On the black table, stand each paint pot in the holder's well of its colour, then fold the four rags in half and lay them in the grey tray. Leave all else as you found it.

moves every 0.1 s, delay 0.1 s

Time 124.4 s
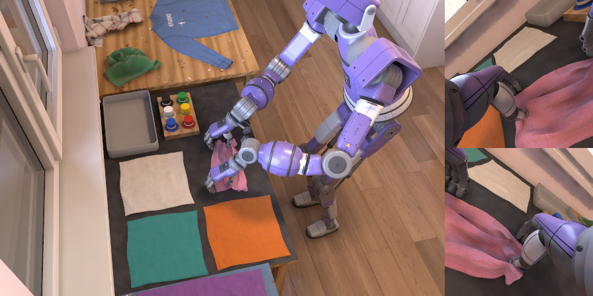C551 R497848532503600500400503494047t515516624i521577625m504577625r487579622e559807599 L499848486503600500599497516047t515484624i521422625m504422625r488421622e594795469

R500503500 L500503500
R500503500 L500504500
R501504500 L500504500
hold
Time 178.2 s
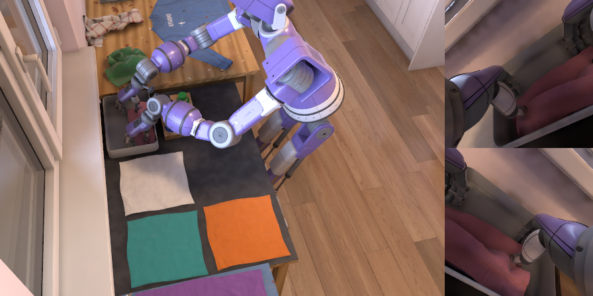C551 R402847580501600500403501475032t515523625i521570625m504571625r487571622e482793636 L416847539501600501597499525032t515477624i521429625m504430625r487429622e503796503

L499498500
L496496500
L494497500t500500501
Rt500499499 L492499500t500499500
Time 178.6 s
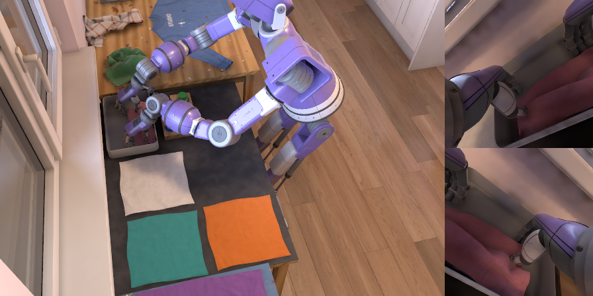C551 R402847580501600500403501475032t515523625i521570625m504571625r487571622e482793636 L415846539502600500597498526034t515478625i521429625m504430625r487429622e502795504

L492501500
L494504500
L497505500
Rt500502500i500499500m500499500r500496500 L499505500t499500500
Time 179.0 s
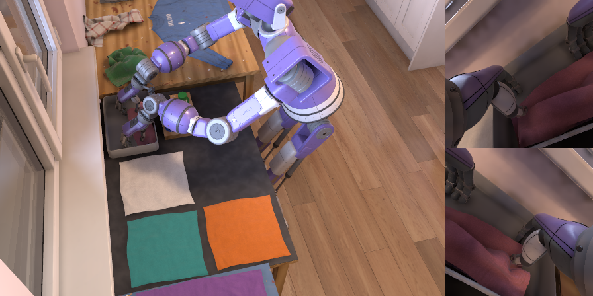C551 R402847580501600500403501475033t515523624i521570625m504570625r487571622e482793636 L412847539502600500597498526033t516477624i521429625m504430625r487429622e500794506

Rt501507499i500496499m500498499r500494500
Rt501512498i500494499m501497499 Lt500499500
Ri500494499m501497499
Rt500504499i500497500m500498500r500498500
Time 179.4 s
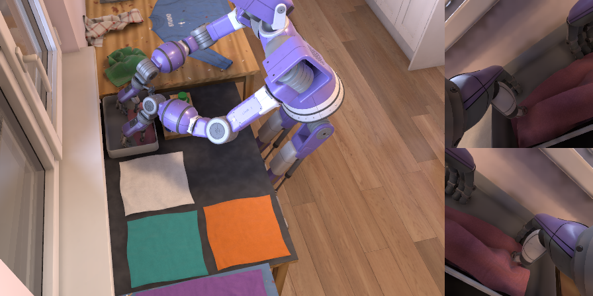C551 R402847580501600500403501475020t516532622i521565624m504568624r487566622e482793636 L412847539502600500597498526033t515478624i521429625m504430625r487429622e500794506

Rt500499500i500499500r500498500 Lt500498500
Rt499497501r500497500
Rt499497502i500501501
Rt500497502
Rt500498501m500499501
R500502500m500498500r500498500
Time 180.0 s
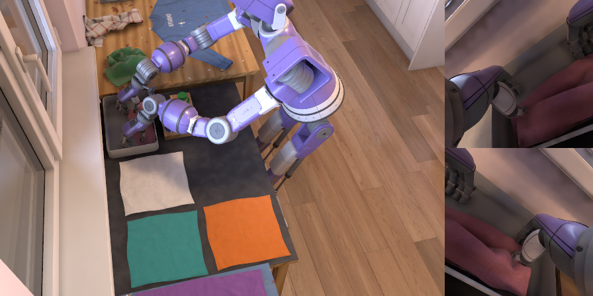C551 R402847580501600500403501475021t515530624i521565625m504567625r487562622e482793636 L412847539502600500597498526033t515477624i521429625m504430625r487429622e500794506

Rm500498500
hold
Lt501498500
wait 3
Rt500503499i500498499m500498500 Lt500496500i500503500m500503500r500503500
Rt501517495i499490497m500494499 Lt500495500i500505500m500505500r500505500
Rt503531487i499482494m500490497 Lt500495500i500505500r500505500
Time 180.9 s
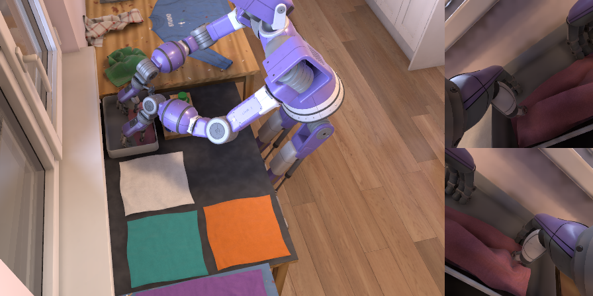C551 R402847580501600500403501475018t515531623i521564625m504564625r487560622e482793636 L412847539502600500597498526029t515476624i521431625m505432625r487431622e500794506

Rt505536481i499479491m501489495r500499500 Lt500495500i500505500m499505500r500505500
R499501500t504527485i499482493m501490496r500497500 Lt500495500i500505500m499505500r500505500
R499502500t504527485 Lt500495500i500505500m500505500r500505500
Ri501480492m500491497r500497500 Lt500495500i500505500m500505500r500505500
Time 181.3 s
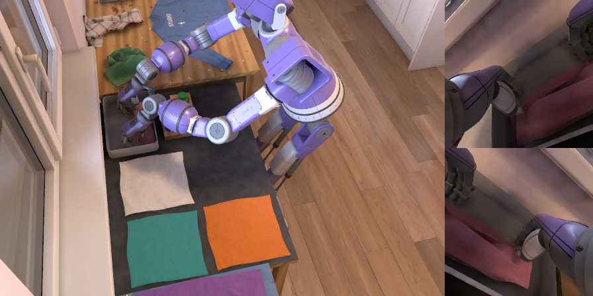C551 R402848580501600500403501474000t515544620i517558623m504558623r487559622e482793636 L412847539502600500597498526018t514471625i521438625m504438625r487437622e500794506

Rt506529484i503479491m500490497r500497500 Lt501494500i500505500m500505500r500505500
Rt506529483i503478490m501489496r500497500 Lt501494500i500505500m500505500r500505500
Rt505530482i502477490r500497500 Lt501494500i500506500m500505500r500505500
Rm501488495 Lt500494500i500506500m500505500r500505500
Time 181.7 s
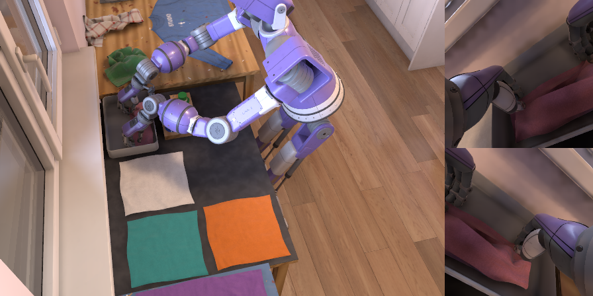C551 R402847580501600500403501475000t517544621i522558624m504558624r487555622e482793636 L412847539502600500597498526008t515466625i521443626m504443625r487443622e500794506

Rt504531482 Lt500494500i500506500m500505500r500505500
Ri500476489m500488495r500499500 Lt500493500i500506499m500505500r500505500
Rr500499500 Lt500492500i500505499m500505500r500505500
R501502500t505532481i500475488m500487494r500498500 Lt501492499i500504499r500504500
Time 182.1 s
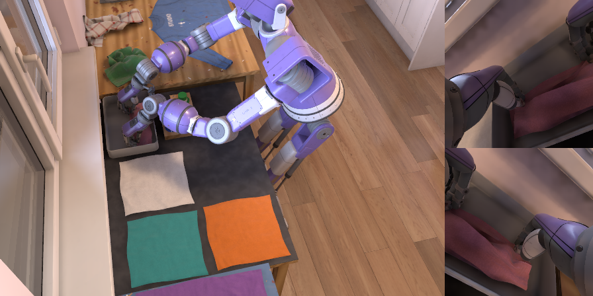C551 R402847580501600500403501475000t517544621i521558625m505557625r487553622e482793636 L412847539502600500597498526000t514460626i521449626m504450626r487450622e500794506

Lt502486495i499509496m501506498
L500503499t504468486i497519492m501510495
Rt503532480i498474488 Lt507454474i496526486m502514492
Lt508452472i496525486m502513492
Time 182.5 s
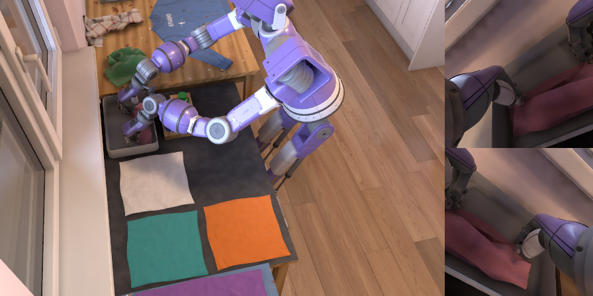C551 R403847580501600500403501475000t517544621i521558625m504556625r487551622e482793636 L412847539502600500597498526000t513458625i522453625m504453626r487453622e500794506

hold
Rt503533480m500488494r500499500 Lt509457474
L500502500
Ri498474487m501488494 L500503500
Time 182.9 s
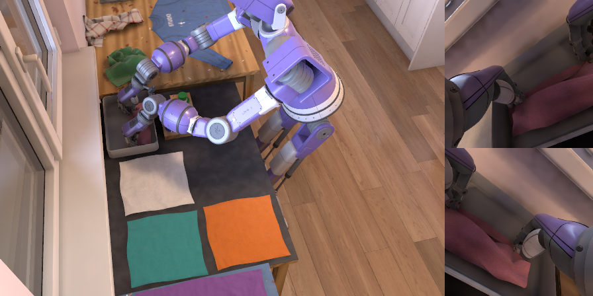C551 R402847580501600500403501475000t518544621i521557625m504554624r487551622e482793636 L412847539502600500597498526000t513452624i522453625m504454625r487453622e500794506

Rt503533480
Ri498473487m501490495r500499500
hold
hold
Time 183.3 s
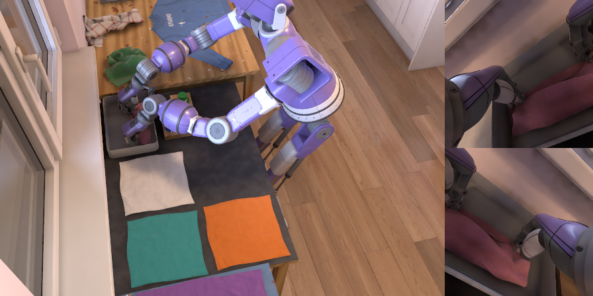C551 R403847580501600500403501474000t518545621i521558626m504553624r487550622e482793636 L412847539501600500597499526000t513452624i522452625m504454625r487453622e500794506

R499502501t503533480i498472487
Rm502490495
Rt503534479i498472486r500499500
R500503501i498472486m501489495
hold
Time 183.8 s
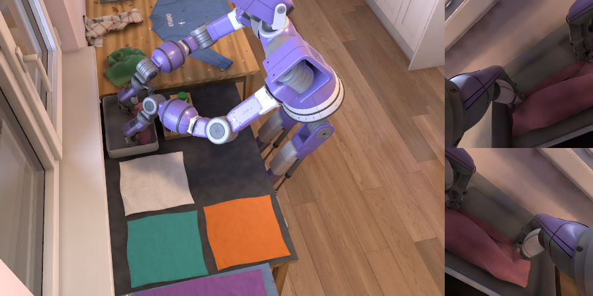C551 R402847580501600500403501474000t518545622i522558626m505552624r487549622e482793636 L412847539502600500597499526000t513452624i522452625m504454625r487453622e500794506

Ri498471486
R500502501r500499500
hold
Rt504535478i498470485
R499503501
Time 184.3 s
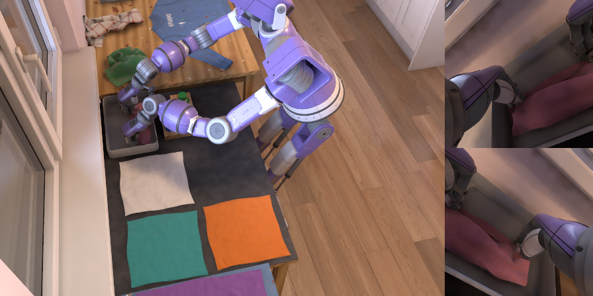C551 R403847580501600500403501474000t518546622i521558627m503550624r487548622e482793636 L412847539502600500597499526000t513452624i522452625m504454625r487453622e500794506

hold
Rm502491495
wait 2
R500502500 L500501500t508460475i496524486m502512493
R500500500 L500500500t506475486i498510495m501501497r499493501
R499497500 L499497500t503505499i500492500m500486500r499484501
R498494500 L499494499t502525501i499478500m500481500r500477500
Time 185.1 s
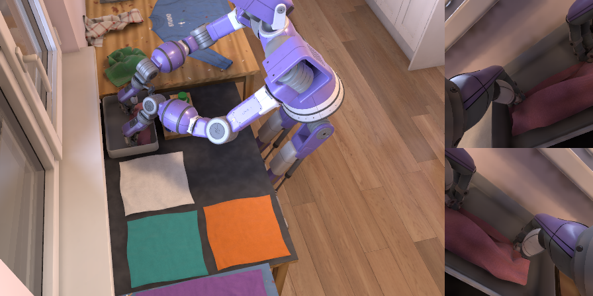C551 R402846580501600500403501474000t519547621i522559627m503549623r487548622e482793636 L412847539502600500597498526000t514451623i522448626m504448625r487446623e500794506

R498490500 L498490499t502524502i500482501m500480501r500481500
R498488500 L499488499t501522501i499485500m500486500r501490499
R497487499t502532479 L498487500t500510500r501496499
R497487499 L498488500
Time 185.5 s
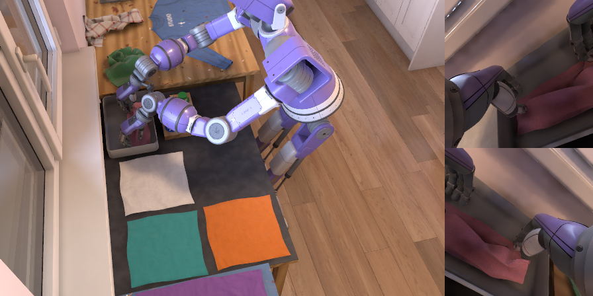C551 R401842580501600500403501474000t519548621i522559627m503549623r487548622e481792636 L412842538502600500597498526034t515477625i521429626m504428625r487428622e499793505

R496487499 L497488499
R496487499 L497489499
R495487499 L497490499
R495487498 L497491499
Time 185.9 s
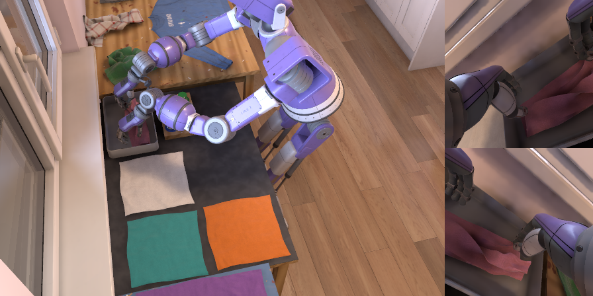C551 R400837579501600500403501474000t519548621i522559627m503549623r487548622e479790636 L410838538502600500597498526036t515479625i521428625m504428625r488427621e498791505

R495487499 L496491499
R495488498 L496491499
R496490498 L497492499
R497492499 L498494500
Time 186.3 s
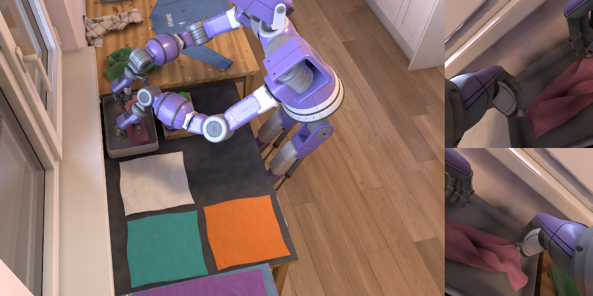C551 R398832578501600500403501474000t519548621i522559627m503549623r487548622e477788635 L409834538502600500597498526036t515479625i521428625m504428625r488427621e497790505

R498495500 L499496500
R498497500 L499498500
hold
hold
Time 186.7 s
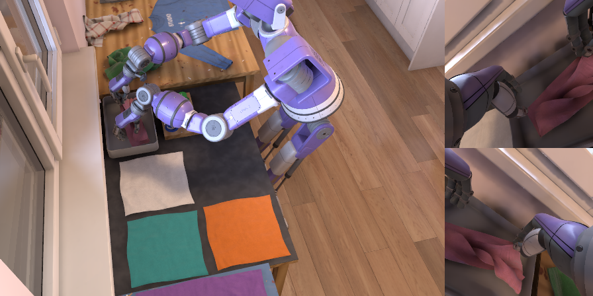C551 R397830578501600500403501475000t519548621i522559627m503549623r487548622e476787635 L408833538502600500597498526036t515479625i521428625m504428625r488427621e496789505

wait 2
R500498499
R499496499500500501500
R499493499
R498490499500500501500
R497485498500500502500
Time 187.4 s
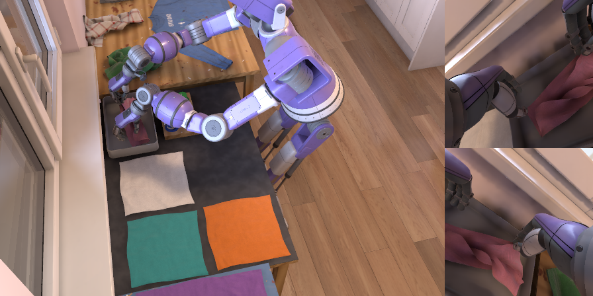C551 R397829578500600500403500474000t519548621i522559627m503549623r487548622e476787635 L408833538502600500597498526036t515479625i521428625m504428625r488427621e496789505

R496481498
R496480498499500502500
R496480498499500502500
R496480498500500503500
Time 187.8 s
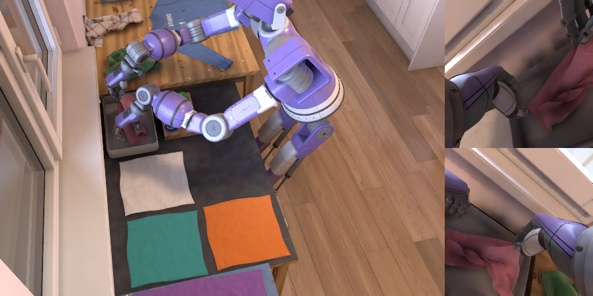C551 R395822577498600499403498474000t519548621i522559627m503549623r487548622e475785634 L408833538502600500597498526036t515479625i521428625m504428625r488427621e496789505

R496480497500500503500
R496481497
R496481498499500502500
R497483498
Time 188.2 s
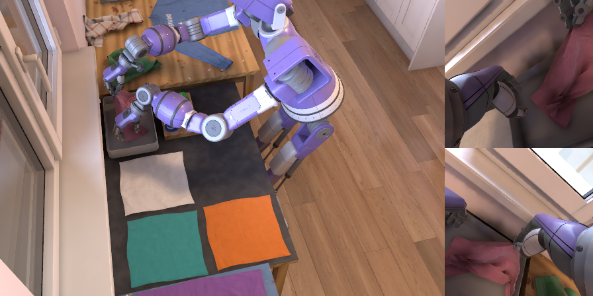C551 R393813576494600499404494474000t519548621i522559627m503549623r487548622e473782634 L408833538502600500597498526036t515479625i521428625m504428625r488427621e496789505

R498488498500500502500
R498491498e497494501
R499494499
hold
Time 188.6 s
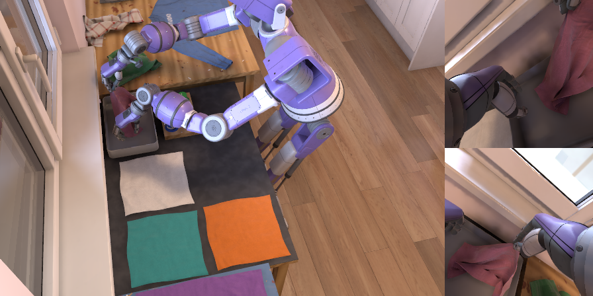C551 R392808575492600499404492474000t519548621i522559627m503549623r487548622e471780634 L408833538502600500597498526036t515479625i521428625m504428625r488427621e496789505

hold
hold
hold
hold
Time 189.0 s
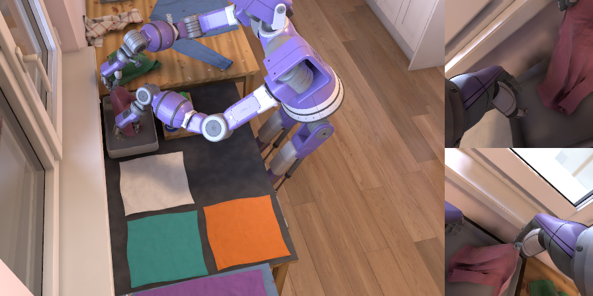C551 R392807575492600499404492474000t519548621i522559627m503549623r487548622e471780634 L408833538502600500597498526036t515479625i521428625m504428625r488427621e496789505

hold
L499500501t500498500i500502500m500502500r500502500
L498501502t500494499m501501500
L496502505t500498500m500501500
L494504508m500501500
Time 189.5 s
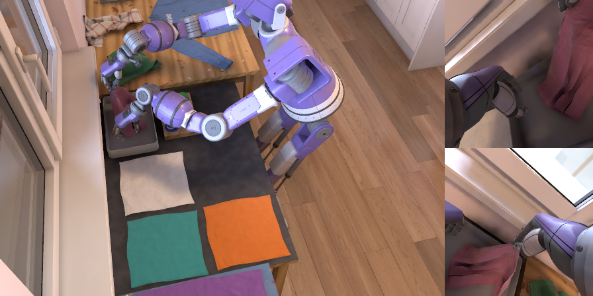C551 R392807575492600499404492474000t519548621i522559627m503549623r487548622e471780634 L408833538502600500597498526033t515477624i521429625m504429625r488428621e496789505

L491506510
L489507512
L488507513501500500500e490488515
L488507514e488484514
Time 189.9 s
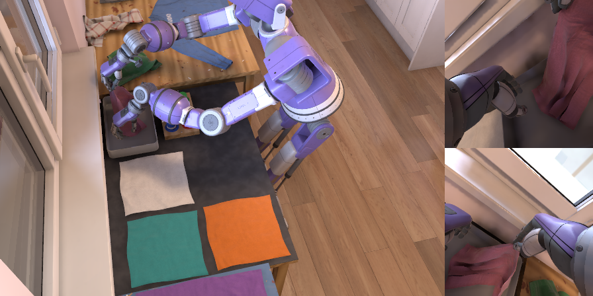C551 R392807575492600499404492474000t519548621i522559627m503549623r487548622e471780634 L405836542502600500597498526032t515476624i521430625m504430625r488429621e494787511

L488509513e489484515
L490511513e490485518
L492513511e493487519
L494514509e495489519
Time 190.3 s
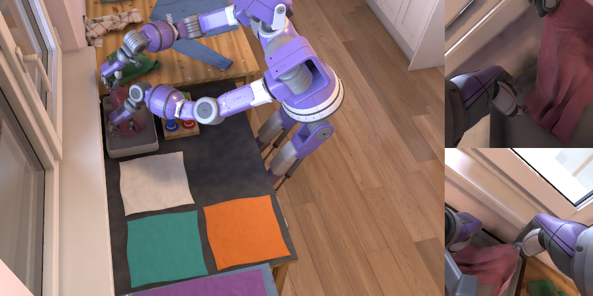C551 R392807575492600499404492474000t519548621i522559627m503549623r487548622e471780634 L400839547502600501597498526032t515476624i521430625m504430625r488429621e489781517

L497515506e497493516
L498512503e499495513
L499508501e500497509
L499505501e500497506
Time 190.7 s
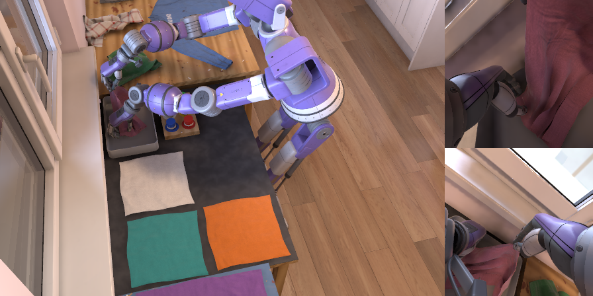C551 R392807575492600499404492474000t519548621i522559627m503549623r487548622e471780634 L398845550502600501597498526032t515476624i521430625m504430625r488429621e488777524

Le500499502
hold
hold
hold
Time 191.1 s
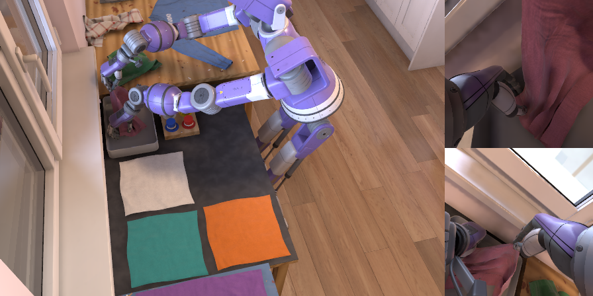C551 R392807575492600499404492474000t519548621i522559627m503549623r487548622e471780634 L398846550502600501597498526032t515476624i521430625m504430625r488429621e487776526

hold
L500501500
L500502500
L500503501
hold
L500502500
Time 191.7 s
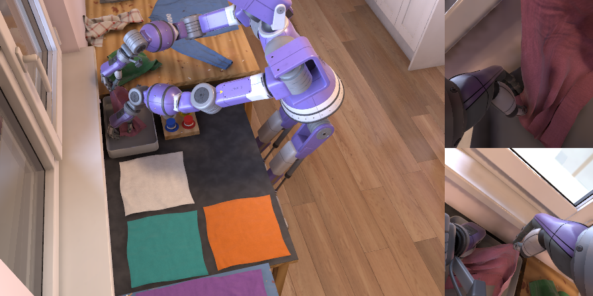C551 R392807575492600499404492474000t519548621i522559627m503549623r487548622e471780634 L398847551502600501597498526032t515476624i521430625m504430625r488429621e488776527

L500503499
hold
L501503500
hold
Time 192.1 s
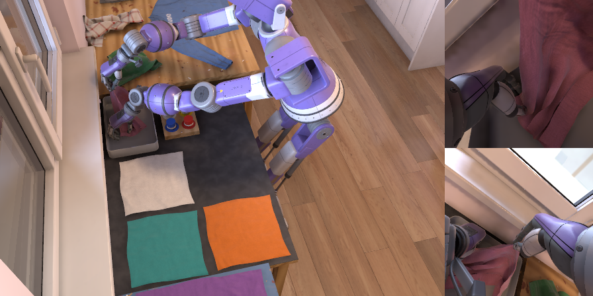C551 R392807575492600499404492474000t519548621i522559627m503549623r487548622e471780634 L398847550502600501597498526032t515476624i521430625m504430625r488429621e488776528

hold
L501503500500500500500t500501500
Lt500495500i500504500m500504500r500505500
L501502500
Lt500495500i500505500m500504500r500505500
Lt500495500i500505500m500504500r500505500
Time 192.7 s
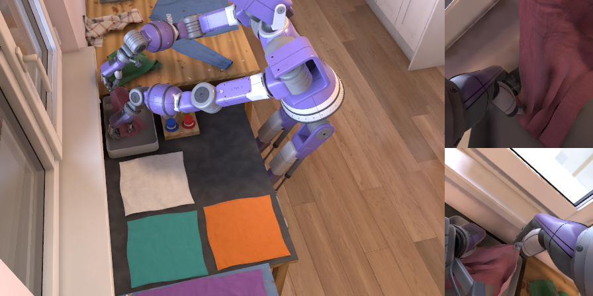C551 R392807575492600499404492474000t519548621i522559627m503549623r487548622e471780634 L398847551501600501597498526025t515473625i521433625m504433625r488433621e488777527

Lt500495500i500505500m500504500
Lt500495500i500505500m500504500r500505500
Lt500495500i500505500m500504500r500505500
L500503499t500495500i500505500m500504500r500505500
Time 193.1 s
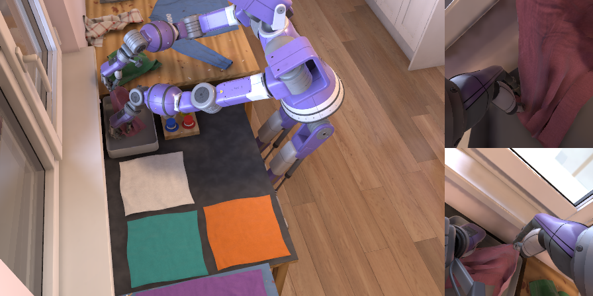C551 R392807575492600499404492474000t519548621i522559627m503549623r487548622e471780634 L398847551501600501597498526015t515468625i521438625m504438625r488439621e488777527

Lt500495500i500505500m500505500r500505500
L500502499t500494500i500506500m500505500r500505500
Lt500494499i500506499m500505500r500505500
R499500500 Lt501493499i500508499m500505500r500505500
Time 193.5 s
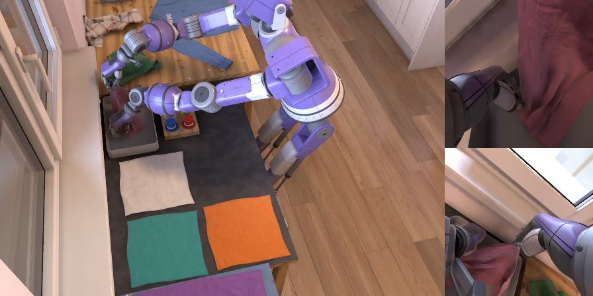C551 R392807575492600499404492474000t519548621i522559627m503549623r487548622e471780634 L398847551501600501597498526006t514464625i521443626m504444625r488445622e488776528

Lt501492499i500508499m500505500r500505500
Lt501497499i500503499m500505500r500505500
Li500502499m500506500r500504500
Lt503487496i499510496m501503498
